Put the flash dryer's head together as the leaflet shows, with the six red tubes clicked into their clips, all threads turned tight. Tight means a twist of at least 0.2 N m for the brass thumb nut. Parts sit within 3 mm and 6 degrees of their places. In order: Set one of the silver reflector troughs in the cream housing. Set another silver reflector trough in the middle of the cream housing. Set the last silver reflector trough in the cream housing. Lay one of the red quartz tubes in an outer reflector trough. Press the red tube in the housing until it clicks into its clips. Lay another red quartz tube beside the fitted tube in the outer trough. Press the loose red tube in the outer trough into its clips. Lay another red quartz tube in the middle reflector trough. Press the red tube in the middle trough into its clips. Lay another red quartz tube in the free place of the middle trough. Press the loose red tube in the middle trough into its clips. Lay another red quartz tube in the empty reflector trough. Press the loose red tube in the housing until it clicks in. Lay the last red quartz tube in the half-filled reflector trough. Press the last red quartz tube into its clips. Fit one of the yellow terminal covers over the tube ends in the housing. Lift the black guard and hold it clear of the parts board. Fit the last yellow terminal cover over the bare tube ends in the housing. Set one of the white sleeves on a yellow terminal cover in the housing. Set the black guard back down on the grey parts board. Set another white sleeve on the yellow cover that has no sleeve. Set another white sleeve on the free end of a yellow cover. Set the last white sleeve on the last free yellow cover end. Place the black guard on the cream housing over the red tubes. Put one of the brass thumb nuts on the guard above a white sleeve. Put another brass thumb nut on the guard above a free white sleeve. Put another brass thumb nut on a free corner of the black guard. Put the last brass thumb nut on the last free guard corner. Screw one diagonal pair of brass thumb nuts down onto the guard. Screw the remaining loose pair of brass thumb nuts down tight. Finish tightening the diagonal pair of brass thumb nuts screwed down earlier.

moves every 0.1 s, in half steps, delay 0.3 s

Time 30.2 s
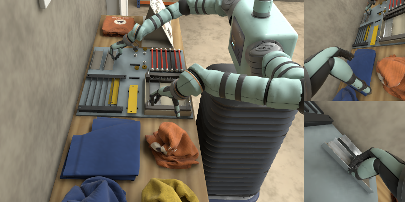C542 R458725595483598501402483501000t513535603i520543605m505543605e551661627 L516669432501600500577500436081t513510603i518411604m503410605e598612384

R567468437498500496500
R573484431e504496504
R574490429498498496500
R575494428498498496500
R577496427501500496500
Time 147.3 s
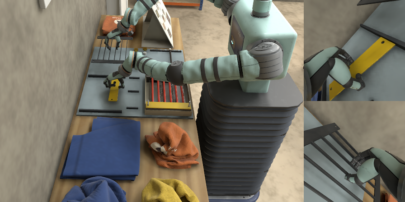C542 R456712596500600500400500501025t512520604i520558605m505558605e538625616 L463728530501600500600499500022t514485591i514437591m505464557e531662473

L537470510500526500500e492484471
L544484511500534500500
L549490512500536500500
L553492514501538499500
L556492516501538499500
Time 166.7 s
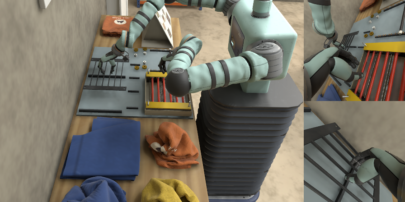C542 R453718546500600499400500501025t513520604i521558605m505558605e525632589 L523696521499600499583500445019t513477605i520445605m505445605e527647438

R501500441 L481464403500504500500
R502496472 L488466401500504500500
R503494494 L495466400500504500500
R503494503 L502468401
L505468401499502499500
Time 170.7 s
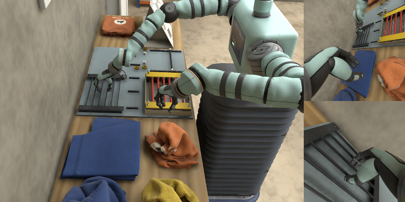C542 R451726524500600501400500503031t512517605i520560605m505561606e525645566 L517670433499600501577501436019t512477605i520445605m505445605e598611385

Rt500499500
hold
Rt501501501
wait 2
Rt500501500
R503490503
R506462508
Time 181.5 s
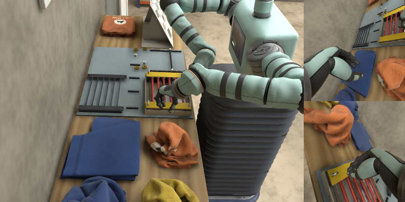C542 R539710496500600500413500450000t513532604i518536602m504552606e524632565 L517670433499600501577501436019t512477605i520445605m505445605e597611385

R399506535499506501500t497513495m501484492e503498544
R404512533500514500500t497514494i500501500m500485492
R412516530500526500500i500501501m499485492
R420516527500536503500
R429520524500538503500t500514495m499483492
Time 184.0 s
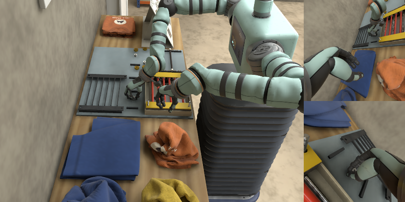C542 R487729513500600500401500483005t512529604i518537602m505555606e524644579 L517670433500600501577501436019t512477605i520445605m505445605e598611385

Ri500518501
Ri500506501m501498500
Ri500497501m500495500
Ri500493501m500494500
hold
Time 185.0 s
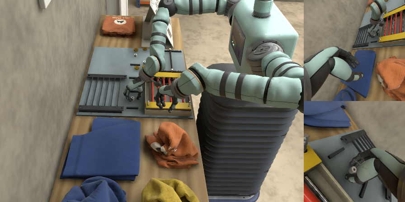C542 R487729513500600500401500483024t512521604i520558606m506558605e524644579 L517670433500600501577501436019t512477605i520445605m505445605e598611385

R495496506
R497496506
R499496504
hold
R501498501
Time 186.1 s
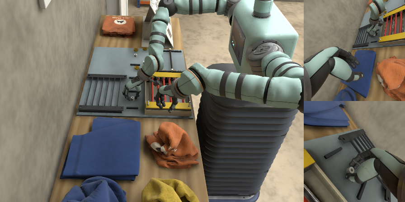C542 R485729514500600500401500483018t512524604i520554606m506555605e524644579 L517670433500600501577501436019t512477605i520445605m505445605e598611385

Rt500499500i500498499m500495500
Rm500495500
Rt501506499i499496499m500499500
Rt502513496i499494498m500498498
Rt502515496i499493499
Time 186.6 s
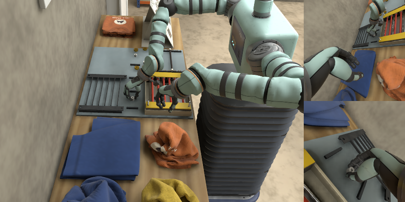C542 R485729514500600500401500483011t512525605i520548605m506549605e524644579 L517670433500600501577501436019t512477605i520445605m505445605e598611385

Ri499493498m499496498
Rm499495498
Ri498492497
hold
R503492500
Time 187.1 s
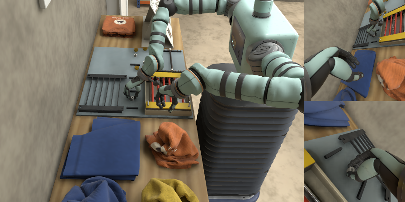C542 R486729514500600500401500483007t512529604i521547606m505550605e524644579 L517670433499600501577501436019t512477605i520445605m505445605e598611385

R508466494499500501500t502512496
R518438484t503513496m500495498
R540430460499500501500i497492497e496454480
R557436441496500502500t503514495i497491496e497456462
R564438431496500502500t503515495i497490496m500494497
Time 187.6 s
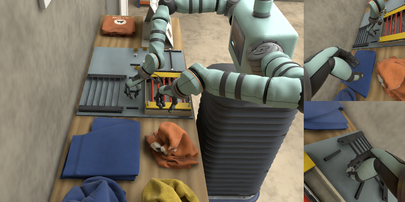C542 R486724513500600499401500483007t511528604i521547606m505549605e524642580 L517670433500600501577501436019t512477605i520445605m505445605e598611385

R561444434494500500500
R546472450
R531498469
R515504487t504513496i498491497
Rt503511497i499492497m500496498
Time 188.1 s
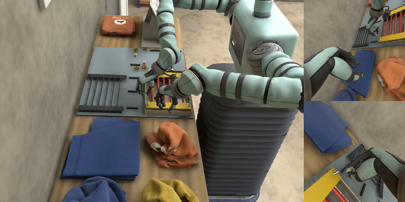C542 R501708497498600496401498483007t511529604i520547606m505549605e524631571 L517670433500600501577501436019t512477605i520445605m505445605e598611385

hold
R503496503499500501500
hold
hold
R501498501
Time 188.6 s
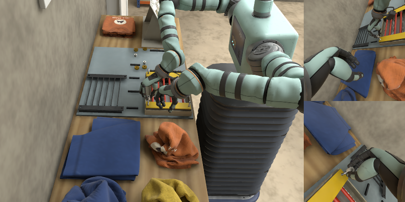C542 R503709494499600495401498483007t512528604i521547606m505549605e524631566 L517670434500600501577501436019t512477605i520445605m505445605e597611385

R501502501
R504506501499500499500
R504506501
R501504501
R501502501
R503502503
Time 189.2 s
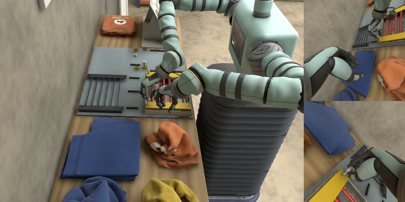C542 R504710494499600495401498483007t512528604i521546606m506549605e524632567 L517670433500600501577501436019t512477605i520445605m505445605e598611385

R503502503499500501500t504512496
R501504501
R501506501
R501506501
R501506501
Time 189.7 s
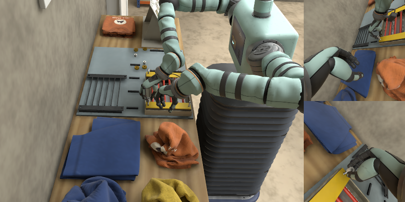C542 R504712494499600494401498483007t512528604i521546606m506549605e524634567 L517670433500600501577501436019t512477605i520445605m505445605e598611385

R503506503
R503508503
R501508501
R501506501
R501506501t504513496i497491497m499495498
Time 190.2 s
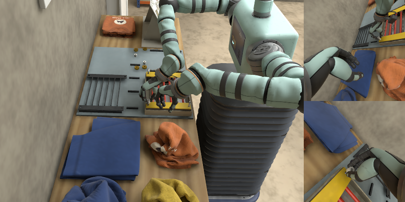C542 R504714494498600494401498483007t512528604i521547606m506549605e524636566 L517670433500600501577501436019t512477605i520445605m505445605e598611385

R503508503
R503508503
Ri497490496m500495498
Rt503514495
hold
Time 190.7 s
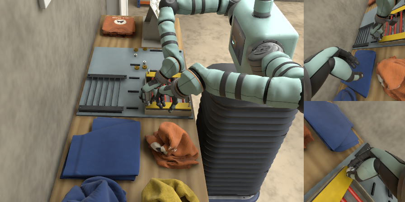C542 R504717494499600494401498483007t513529604i521547606m505549605e524638566 L517670433500600501577501436019t512477605i520445605m505445605e598611385

hold
Rt503515495
hold
hold
Ri497489495m500494497
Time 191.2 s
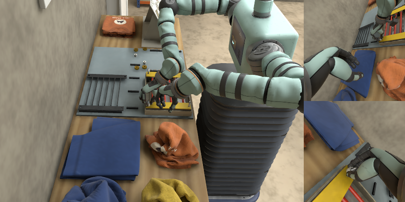C542 R504718494498600494401498483007t513529604i521547606m505549605e524639566 L517670433500600501577501436019t512477605i520445605m505445605e598611385

Rt503516494
R503496503
hold
Rt503512496i498492497m500496498
Rt501504499i499497499m500498499
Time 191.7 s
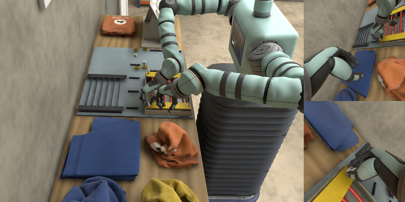C542 R504718494498600494401498483007t512529604i520547606m505549605e524639566 L517670433500600501577501436019t512477605i520445605m505445605e598611385

Rt500499500i500501500m500501500
Rt500499500i500501500m500501500
Rt500498500i500502500m500502500
Rt500498500i500502500m500502500
Rt501495500i500506500m500505500
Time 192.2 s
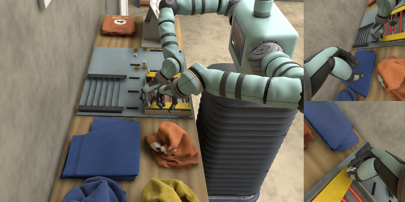C542 R504718494498600494401498483010t512527604i521549606m505550605e524639566 L517670433500600501577501436019t512477605i520445605m505445605e598611385

Rt501497500i499506499m500505500
Rt501499500m500503500
hold
hold
hold
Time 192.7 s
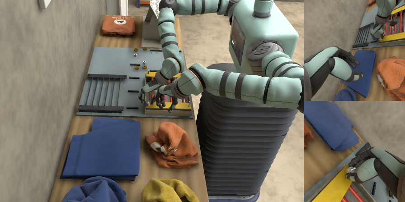C542 R504718494498600494401498483018t512523604i521554606m505554605e524639566 L517670433500600501577501436019t512477605i520445605m505445605e598611385

R499472513t500498500i500502500m500502500e497474509
R497450530
R494462562501502499500
R491484592503504500500
R487496605503504500500t500499500
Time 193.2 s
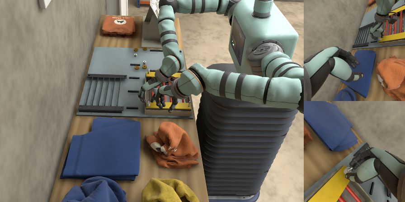C542 R503713496498600494401497483022t513522604i520557605m505557605e524634569 L517670433500600501577501436019t512477605i520445605m505445605e598611385

R485496607501504499500e513484589
R485496607501506499500e519484586
R487498605e524486583
R487498605503504500500
R487496605503506500500
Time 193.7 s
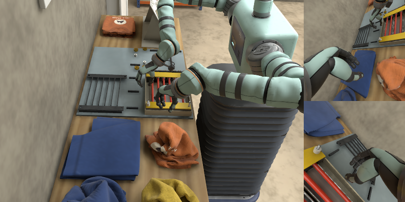C542 R500711521499600495401498487024t513521604i520558605m505557605e525630588 L517669434499600501577501436019t512477605i520445605m505445605e598611385

R487496605
R487498605501504499500e544486571
R487498605501506499500e546482565
R487496605503506500500e547486558
R487496605503504500500e550486555
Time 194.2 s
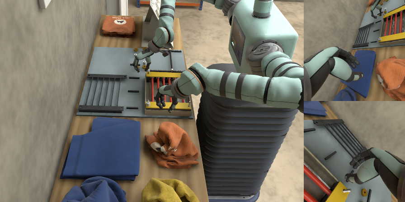C542 R495711549499600497400499491024t513521604i520558605m505557605e534626611 L517670434499600501577501436019t512477605i520445605m505445605e598611385

R487498605503504500500e548488548
R487498605503504500500e545486542
R487498605501504499500
R485496604501506499500
R485496604501506501500
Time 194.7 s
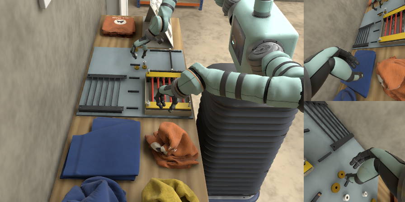C542 R491711578499600498400499495024t513521604i520558605m505557605e548622628 L517669434499600501577501436019t512477605i520445605m505445605e598611385

R488504601501504501500
R491516592503504500500e512500508
R492530558
R497538524
R500528506
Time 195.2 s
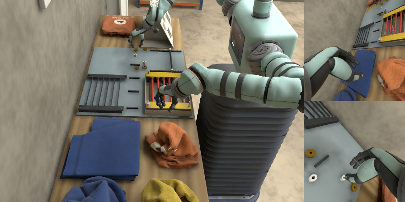C542 R487712606500600499400500499024t513521604i520558605m505557605e559621636 L517669434499600501577501436019t512477605i520445605m505445605e598612385

R501508501
hold
hold
hold
hold
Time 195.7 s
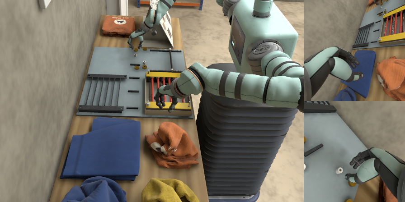C542 R486719612500600500400500500024t513521604i520558605m505557605e558624636 L517670434500600501577501436019t512477605i520445605m505445605e598611385

R500496497
hold
hold
hold
R501514493
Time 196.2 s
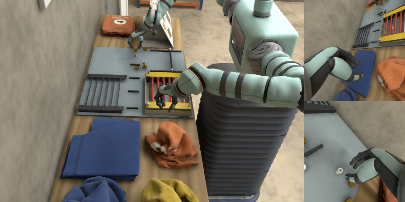C542 R486719612500600500400500500024t513521604i520558605m505557605e558624636 L517670434500600501577501436019t512477605i520445605m505445605e597611385

R502532486
R502536486500502500500
R501528490
R501522496
R503518500
R503510500
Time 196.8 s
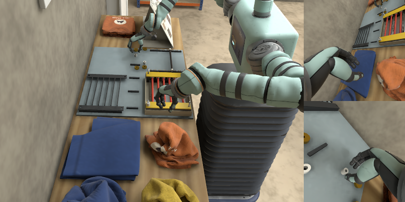C542 R486724609500600500400500501024t513521604i520558605m505557605e556629635 L517669434500600501577501436019t512477605i520445605m505445605e597611385

hold
R503498500
Rt500503500i500499500m500498500
Rt500505500i500496500m500496500
Rm500496500
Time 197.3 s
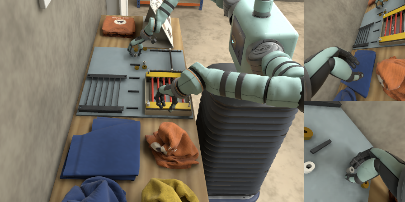C542 R486729609500600500400500501024t513521604i520558605m505557605e555633635 L517669434499600501577501436019t512477605i520445605m505445605e598611385

Rt500504500i500496500m500495500
Rt500504500i500496500m500495500
Rt500504500i500496500m500495500
Rt500504500i500496500m500497500
Rt500501500i500499500m500499500
Rt500507498i500498500m500497499
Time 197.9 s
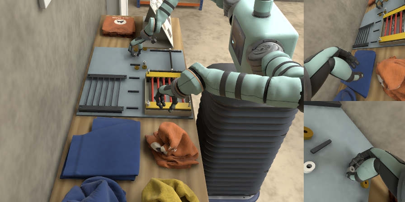C542 R486729609500600500400500501013t513527604i520553605m505551605e555633635 L517669434500600501577501436019t512477605i520445605m505445605e598611385

Rt501513495i499496498m500494497
Rt502517493i499493497m500492496
Rt501515494
Ri498491497m499492496
Rt501514495
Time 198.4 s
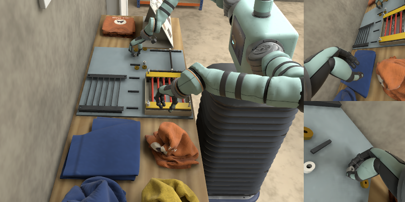C542 R486729609500600500400500501009t513529604i520551606m505550605e555633635 L517669434500600501577501436019t512477605i520445605m505445605e598611385

hold
R501492499
R507470490500498500500
R515450478500496500500
R529456451500492500500t500510497i499493498m500495498
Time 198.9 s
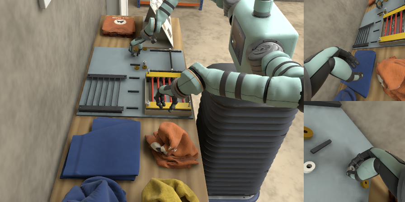C542 R486729609500600500400500501007t513530604i520551605m505549605e555633635 L517669434500600501577501436019t512477605i520445605m505445605e598611385

R544474421500490500500e497486497
R551482410500488500500t500512496i499492498m500494498
R550484408499488499500t500515495i499492497
R550482408499488499500m500493497
R553486408500488500500i499492497
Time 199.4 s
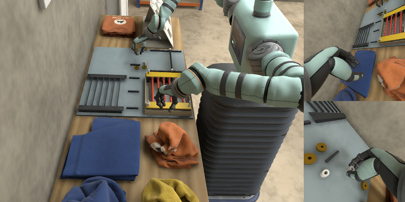C542 R493720595500600500400500495008t513529604i520551605m505549605e557627636 L517670434500600500577501436019t512477605i520445605m505445605e598612385

R552484409500488500500
R551484410499488499500e464510469
R552484409499488499500e458506463
R552486409500488500500e452512455
R551486410500488500500e450518448
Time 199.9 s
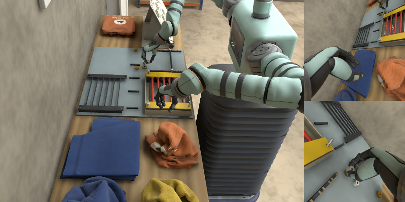C542 R506717573500600501401500485007t513530604i520551605m505549605e552629632 L517669434499600501577501436019t512477605i520445605m505445605e598612385

R549484409499486499500e450516442
R551484410499486499500e450514434
R551484410499488501500e449518423
R552484409499488501500e452518414
R552484409499488499500e457514405
